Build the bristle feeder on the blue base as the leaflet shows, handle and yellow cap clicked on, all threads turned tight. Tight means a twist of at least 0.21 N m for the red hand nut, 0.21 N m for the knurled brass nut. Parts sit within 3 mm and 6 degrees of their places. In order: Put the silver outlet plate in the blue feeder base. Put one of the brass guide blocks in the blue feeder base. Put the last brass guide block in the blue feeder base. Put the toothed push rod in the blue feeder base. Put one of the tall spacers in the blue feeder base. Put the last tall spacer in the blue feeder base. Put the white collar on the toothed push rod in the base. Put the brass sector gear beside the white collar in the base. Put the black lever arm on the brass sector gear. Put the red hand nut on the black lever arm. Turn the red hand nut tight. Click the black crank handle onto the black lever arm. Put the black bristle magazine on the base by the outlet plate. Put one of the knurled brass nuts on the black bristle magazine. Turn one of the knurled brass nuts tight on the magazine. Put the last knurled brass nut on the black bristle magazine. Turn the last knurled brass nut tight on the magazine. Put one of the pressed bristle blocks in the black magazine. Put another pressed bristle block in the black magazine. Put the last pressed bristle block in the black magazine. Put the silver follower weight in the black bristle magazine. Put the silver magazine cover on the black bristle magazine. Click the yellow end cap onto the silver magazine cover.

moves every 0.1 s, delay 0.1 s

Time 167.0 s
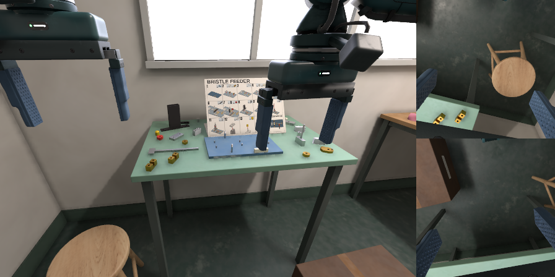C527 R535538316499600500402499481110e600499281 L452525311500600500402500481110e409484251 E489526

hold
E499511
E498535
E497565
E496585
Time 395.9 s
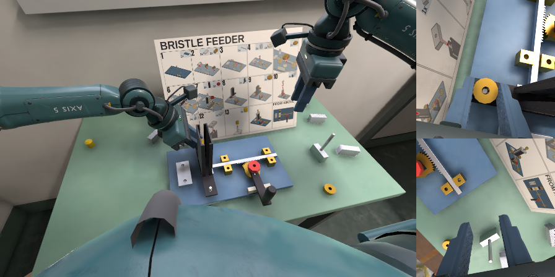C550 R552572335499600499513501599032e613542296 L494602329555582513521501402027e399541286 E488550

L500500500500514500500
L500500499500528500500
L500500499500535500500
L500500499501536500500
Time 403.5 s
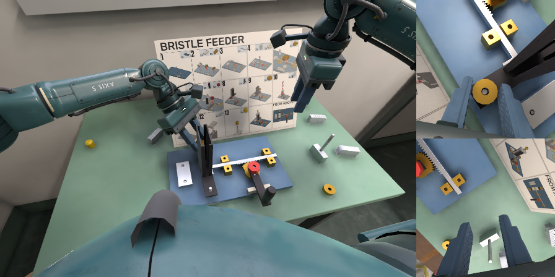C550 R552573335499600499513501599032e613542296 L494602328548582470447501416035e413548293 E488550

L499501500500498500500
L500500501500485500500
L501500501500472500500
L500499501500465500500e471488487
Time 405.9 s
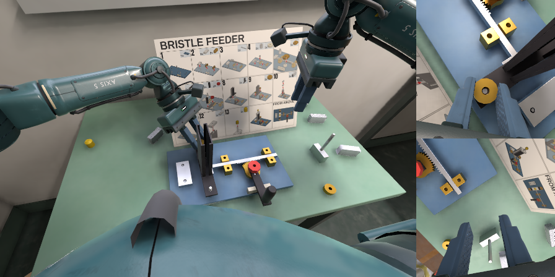C550 R552572335499600499513501599032e613541296 L494602328548582469446500416027e413547293 E488550

L500501501500500499500
L500501501500498499500
L500500501500485500500e487496495
L500500501500472500500
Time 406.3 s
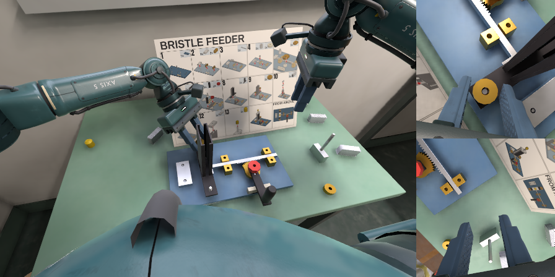C550 R552572335499600499513501599032e613542296 L494602328548582470446501416035e413547293 E488550

L500499501500465500500
L500500501500464500500
L500499502500463500500e482478491
L500500502499466500465
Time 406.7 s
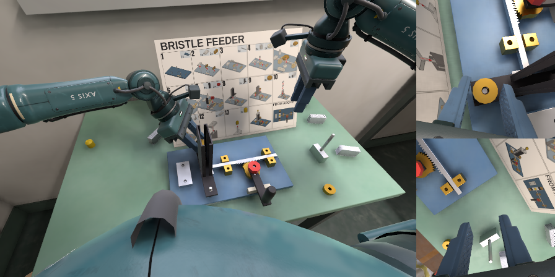C550 R552573335499600499513501599032e613542296 L494602328556583494488501401035e403544289 E488550

L500499501499478499500
hold
hold
L500500500500502500500
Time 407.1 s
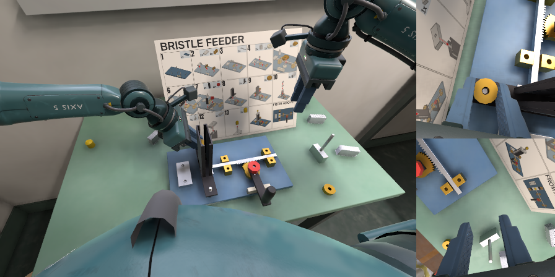C550 R552573335499600499513501599032e613542296 L494603329555582513521501402025e400537287 E488550

L500500500500514500500
L500500499500528500500
L500500499500535500500
L500500499501536500500
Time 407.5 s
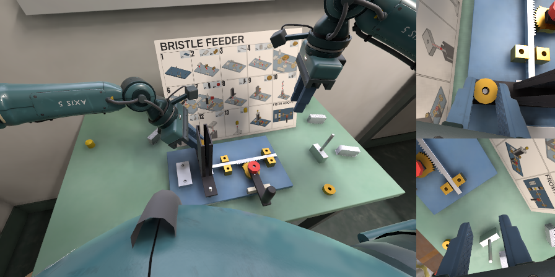C550 R552573335499600499513501599032e613542296 L494603329557582501501501400025e401541288 E488550

L500500498501536500500
L500500498501534500510
L500500499501522500500
hold
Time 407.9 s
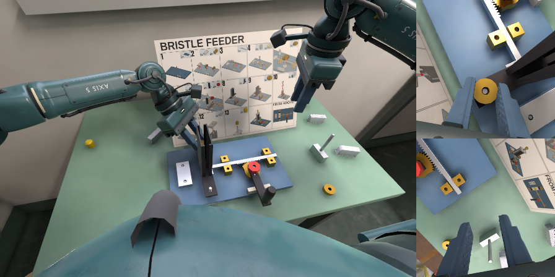C550 R552573335499600499513501599032e613542296 L494602328550582473452500412028e411547292 E488550

hold
L500501500500498500500
L500500501500486500500
L500500501500472500500
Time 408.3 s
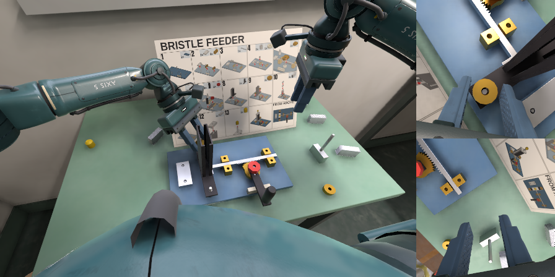C550 R552573335499600499513501599032e613542296 L494602328548582470446501416035e413547293 E488550

L500499501500464500500e471487487
L500500501500463500500
L500500502500464500500
L500500502499466499465
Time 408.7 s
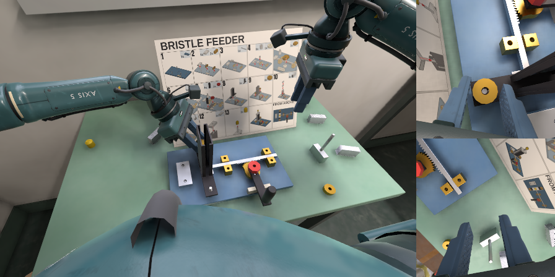C550 R552573335499600499513501599032e613542296 L494602329556583495489501401035e403543289 E488550

L500499501499478499500
hold
hold
L500500500500502500500
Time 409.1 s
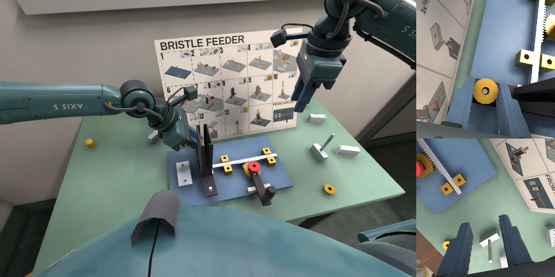C550 R552573335499600499513501599032e613542296 L494602329555582513521501402026e400537287 E488550

L500500500500514500500
L500500499500528500500
L500500499500535500500
L500500498501536500500
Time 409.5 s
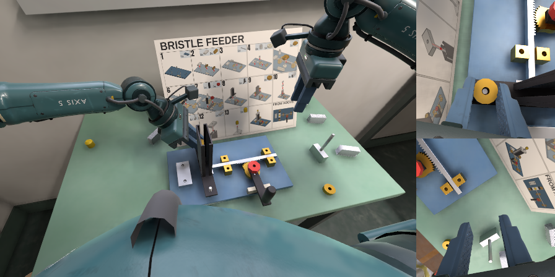C550 R552573335499600499513501599032e613542296 L494602329557582501501500400026e401541288 E488550

L500500498501536500500
L500500498501534499510
L500500498501522499500
L500500499501509500500
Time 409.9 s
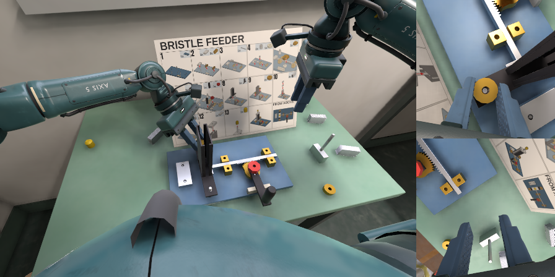C550 R552573335499600499513501599032e613542296 L494602328550582473452500412030e411547292 E488550

hold
L500500501500498500500
L501501501500485500500e487495495
L500501502500472500500
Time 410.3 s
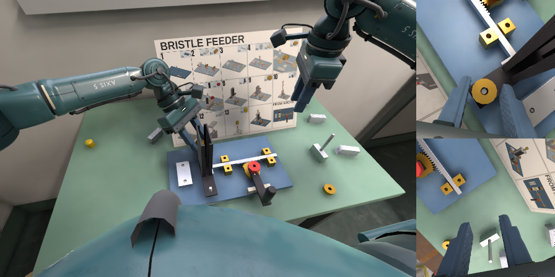C550 R552573335499600499513501599032e613542296 L494602328548582470446501416035e413547293 E488550

L500499501500465500500
L500499501500463500500
L500500501500463500500
L500500502499466500465
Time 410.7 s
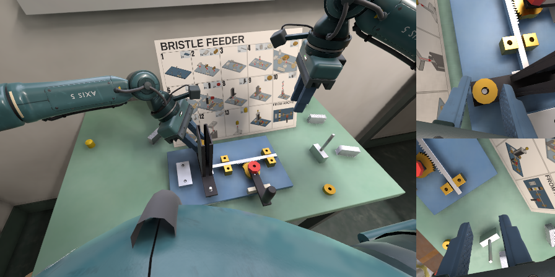C550 R552573335499600499513501599032e613542296 L494603328556583495488501401035e403543289 E488550

L500499501499478499500e497481498
hold
hold
L499500500500502500500
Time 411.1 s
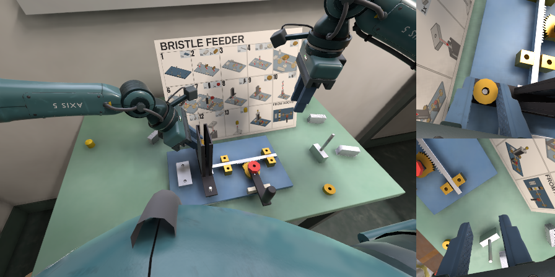C550 R552573335499600499513501599032e613542296 L494602329555582513521501402027e400535287 E488550

L500500500500514501500
L500500499500528500500
L500500499500535500500
L499500498501536500500
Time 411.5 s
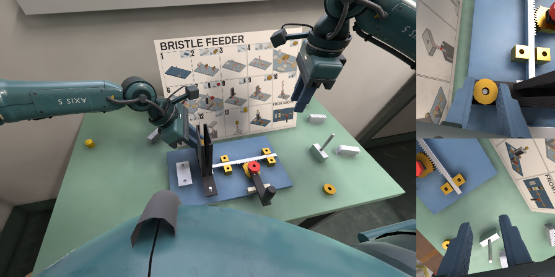C550 R552573335499600499513501599032e613542296 L494602329556583501502501400026e402540288 E488550

L499500498501536500500
L499500498501534500510
L499500499501522499509
L500500500501509499500
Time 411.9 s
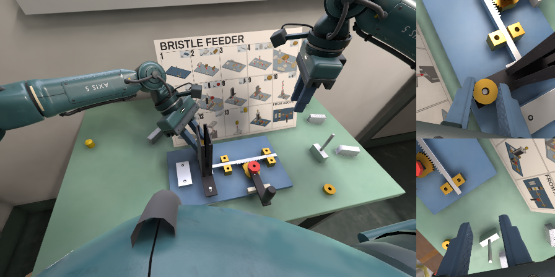C550 R552573335499600499513501599032e613542296 L494602328550582473452500412030e411546293 E488550

hold
L501500500500497500500
L501500501500485500500
L500500501500472501500
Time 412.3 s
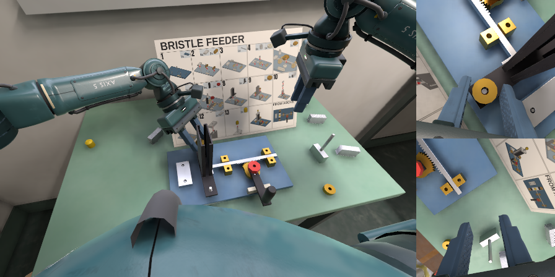C550 R552573335499600499513501599032e613542296 L494602328549582470446501416035e413546293 E488550

L500500501500465500500
L500499501500464500500e477481489
L500500502499464500500
L500500502499466500465
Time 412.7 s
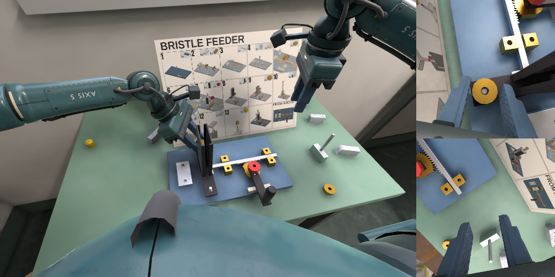C550 R552573335499600499513501599032e613542296 L494603328556583494488501401035e403542289 E488550

L500500501499478499500
L500499500500491499500
hold
L500499500500502500500
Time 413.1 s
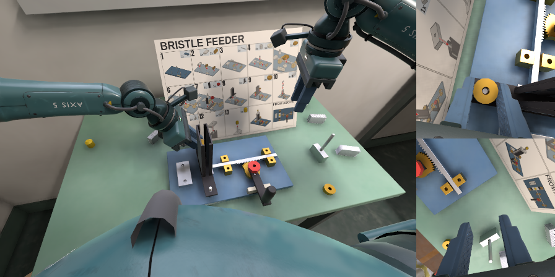C550 R552573335499600499513501599032e613542296 L494602329555582513521501402027e401535287 E488550

L500499500500514500500
L500499499500528500500
L500499499500535500500
L500500498501536500500
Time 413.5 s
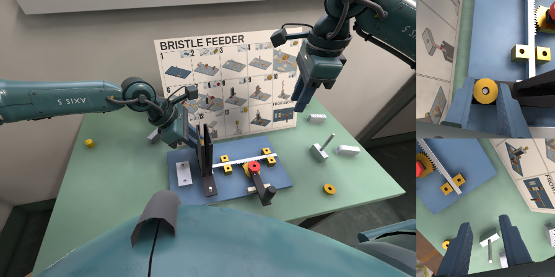C550 R552573335499600499513501599032e613542296 L494602329556583501502501400027e402539288 E488550

L500500498501536500500
L500500498501534499500
L500500499501522499500
L500500499
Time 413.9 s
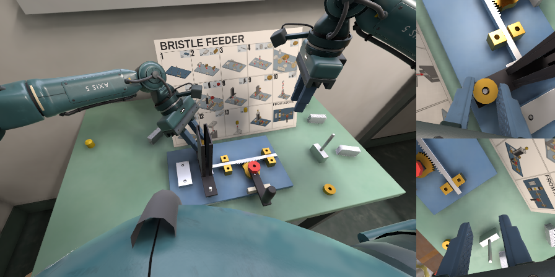C550 R552573335499600499513501599032e613542296 L494602328550582473452500412027e411546293 E488550

hold
L500500499500501500500
hold
hold
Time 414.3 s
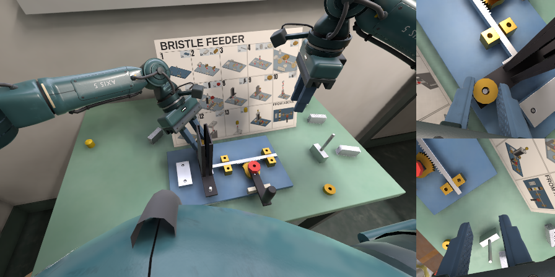C550 R552573335499600499513501599032e613542296 L494602328548582469446501416027e414546293 E488550

L500500499500499500510
L500500499500499500508
hold
hold
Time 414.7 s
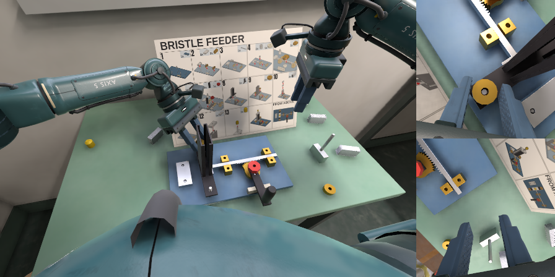C550 R552573335499600499513501599032e613542296 L494602328548582469446501416035e413546294 E488550

L500500501500498500500
L500500501500486500500
L500500501500472500500
L500500501500465500500e473486488
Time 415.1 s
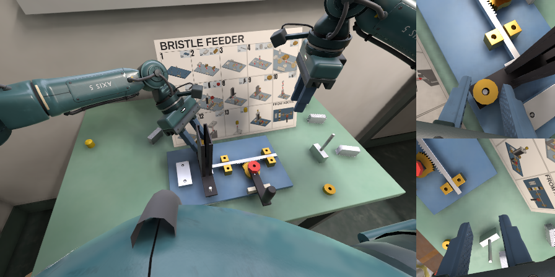C550 R552573335499600499513501599032e613542296 L494602328551582476457501410035e411546293 E488550

L500499502500464500500
L500499502500464500500
L500500501499466500465
L500500500499478499500
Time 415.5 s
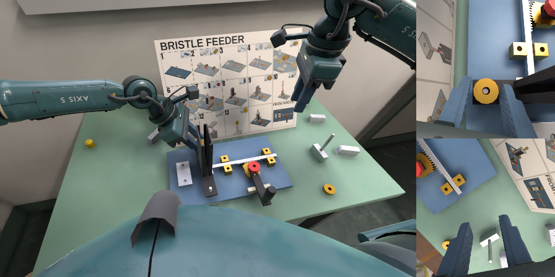C550 R552573335499600499513501599032e613542296 L494603329556583505507501400034e402539288 E488550

hold
L500500500500498500500
L500500500500502500500
L500500500500514500500
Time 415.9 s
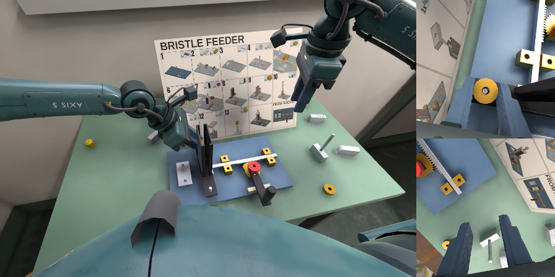C550 R552573335499600499513501599032e613542296 L494603329555582513521501402027e401535287 E488550

L500500499500528500500
L500500499500535500500
L500500499501536500500
L500500498501536500500
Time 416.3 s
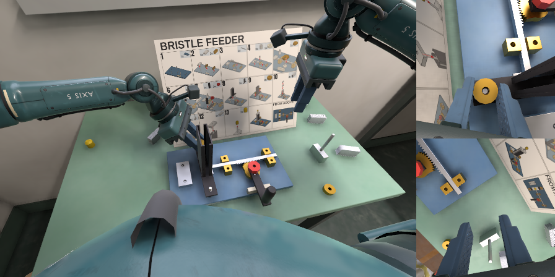C550 R552573335499600499513501599032e613542296 L494603328556582490482500402027e403542289 E488550

L500500498501534500510
L500500499501522499508
hold
L499501500500501500500
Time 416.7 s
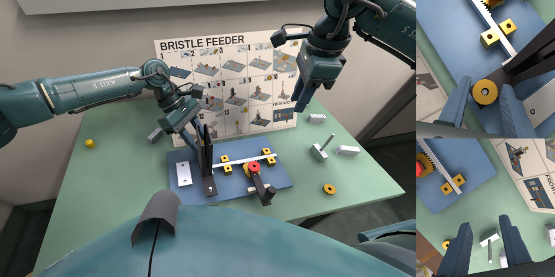C550 R552573335499600499513501599032e613542296 L494602328548582470446501416035e413546293 E488550

L500500500500498501500
L500500501500485501500
L500500502500472500500e476491490
L499500501500465500500
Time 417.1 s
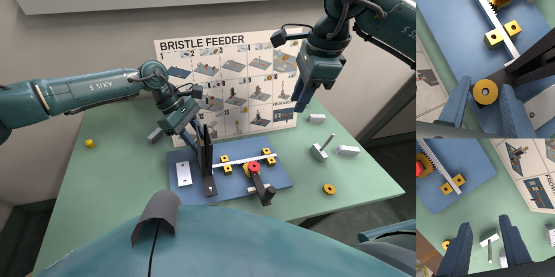C550 R552573335499600499513501599032e613542296 L494603328551583476457500410035e411546293 E488550

L500500501500464500500
L501500502500463500500
L500499502500466500465
L500499500499478499500
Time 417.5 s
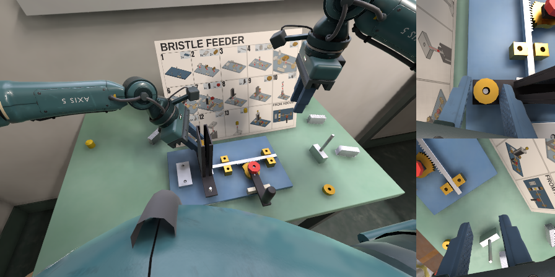C550 R552573335499600499513501599032e613542296 L494603329556583505508501400035e402539288 E488550

hold
hold
L500501500500502500500
L500501500500514501500
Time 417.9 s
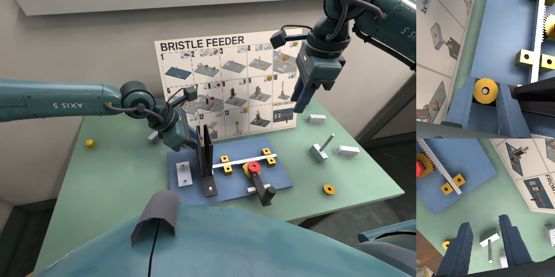C550 R552573335499600499513501599032e613542296 L494603329555582513521501402026e401535287 E488550

L500501499500528500500
L500501499500535500500
L500501499501536500500
L500501498501537500500
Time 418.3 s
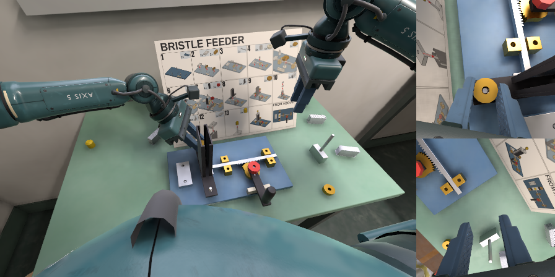C550 R552573335499600499513501599032e613542296 L494603328556582490482500402026e403542289 E488550

L500501498500534500510
L500501498500522500500
L501501499501509499500
hold
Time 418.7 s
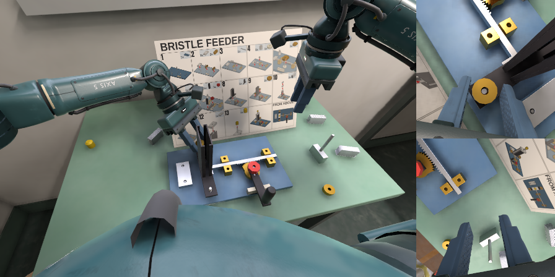C550 R552573335499600499513501599032e613542296 L494603328548582469446500416035e413546293 E488550

L500500501500497500500
L500500501500485501500
L500499501500472501500e477489491
L500499501500465500500
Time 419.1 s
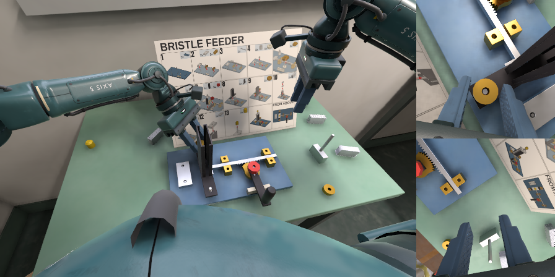C550 R552573335499600499513501599032e613542296 L494603328551583477457501410035e411546293 E488550

L500499502500464499500
L500500502500464500500
L500500501499466500464
L500500500499478499500e498478498
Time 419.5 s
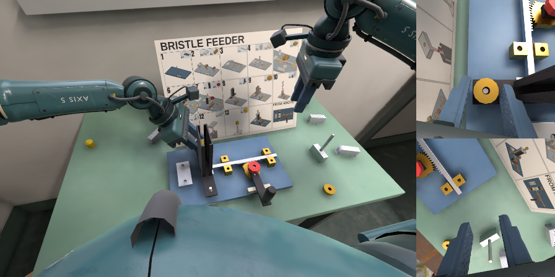C550 R552573335499600499513501599032e613542296 L494603329556583505507502400035e402539288 E488550

hold
hold
L500500500500502501500
L500500500500514501500
